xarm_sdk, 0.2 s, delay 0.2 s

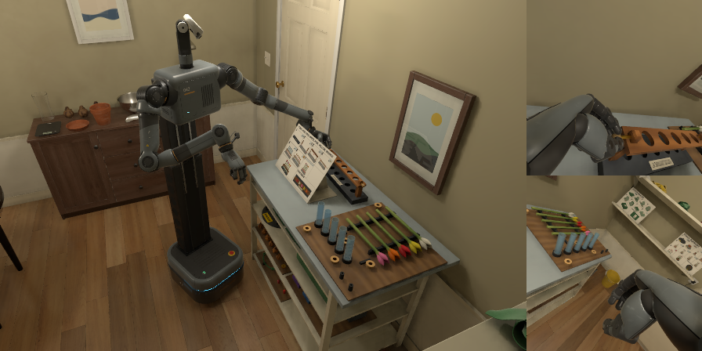R 488 -85 293, -1 0 -100, 99 -11 -1, 25, tips 17 26 123, 25 67 125, 6 68 125, -13 40 67. L 436 689 123, 75 -48 -45, -45 -87 18, 4, tips 18 -35 123, 24 -55 123, 6 -57 125, -13 -42 58. Base. Camera 1472 -926 1186, -58 59 -56, 71 70 0
right.set_servo_cartesian([488.1, -85.3, 293.5, -179.2, 0.3, 83.4])
right.set_gripper_position(223)
right.move_thumb(16.8, 25.7, 123.1)
right.move_index(25.3, 67.1, 124.9)
right.move_middle(5.6, 67.6, 124.7)
right.move_ring(-13.1, 40.5, 66.9)
left.set_servo_cartesian([436.5, 688.8, 123.4, 157.7, -60.8, -7.6])
left.set_gripper_position(39)
left.move_thumb(17.8, -35.3, 122.7)
left.move_index(24.3, -55.1, 123.0)
left.move_middle(5.6, -57.4, 125.2)
left.move_ring(-13.4, -41.6, 57.5)
base.move(0.0, 0.0, 0.0)

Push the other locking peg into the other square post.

right.set_servo_cartesian([488.5, -85.3, 293.3, -179.2, 0.3, 83.4])
right.move_thumb(16.9, 25.9, 123.2)
right.move_index(25.5, 67.1, 124.9)
right.move_middle(5.6, 68.4, 124.7)
right.move_ring(-13.3, 40.4, 66.2)
left.set_servo_cartesian([442.1, 686.1, 123.3, 157.8, -60.7, -7.7])
left.set_gripper_position(0)
left.move_thumb(17.1, -45.3, 119.5)
left.move_index(24.3, -53.5, 122.7)
left.move_middle(5.6, -46.9, 120.2)
left.move_ring(-13.3, -41.5, 57.5)
base.move(0.1, 0.0, 0.0)
